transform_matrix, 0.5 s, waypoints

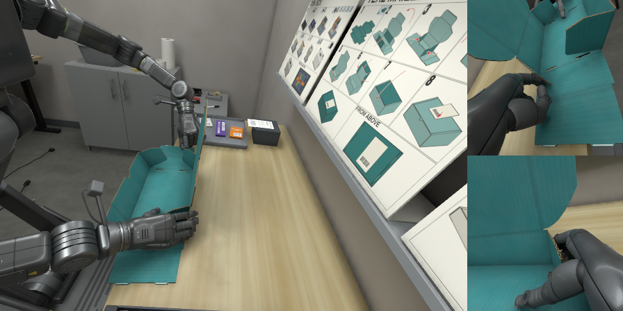R 498 -112 837, 24 78 -58, 96 -10 26, 89, tips 30 -5 125, 21 101 125, 4 99 125, -12 95 121, -27 96 107. L 469 211 836, 2 -10 -99, -42 90 -10, 0, tips 33 -78 95, 28 -110 121, 6 -40 64, -10 -38 59, -22 -37 55. Base. Camera 591 -503 1303, 7 83 -55, 99 0 13
right matrix: -0.143 0.960 0.240 0.498 0.621 -0.102 0.777 -0.112 0.771 0.261 -0.582 0.837; gripper: 0.089; thumb: 0.030 -0.005 0.125; index: 0.021 0.101 0.125; middle: 0.004 0.099 0.125; ring: -0.012 0.095 0.121; little: -0.027 0.096 0.107
left matrix: -0.908 -0.418 0.023 0.469 -0.418 0.903 -0.098 0.211 0.020 -0.099 -0.995 0.836; gripper: 0.000; thumb: 0.033 -0.078 0.095; index: 0.028 -0.110 0.121; middle: 0.006 -0.040 0.064; ring: -0.010 -0.038 0.059; little: -0.022 -0.037 0.055
base: 0.000 0.000 0.000

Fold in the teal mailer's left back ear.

right matrix: -0.151 0.958 0.243 0.496 0.637 -0.094 0.765 -0.110 0.756 0.271 -0.596 0.826; thumb: 0.015 -0.004 0.125; index: 0.021 0.100 0.126; ring: -0.012 0.095 0.122; little: -0.028 0.096 0.107
left matrix: -0.799 -0.597 0.070 0.437 -0.601 0.793 -0.105 0.176 0.007 -0.126 -0.992 0.848; index: 0.029 -0.111 0.122
